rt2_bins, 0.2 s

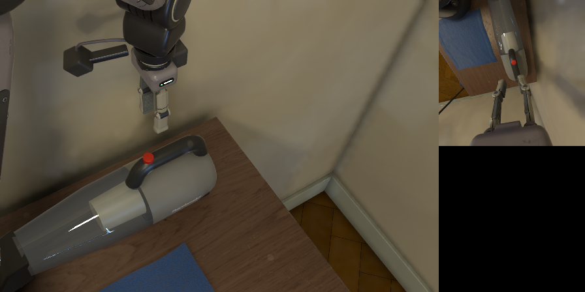R 303 177 271, 0 0 -100, 0 100 0, 23. Camera 92 -189 847, 37 41 -83, 83 -54 10

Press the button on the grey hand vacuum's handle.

0 128 132 105 127 128 126 254
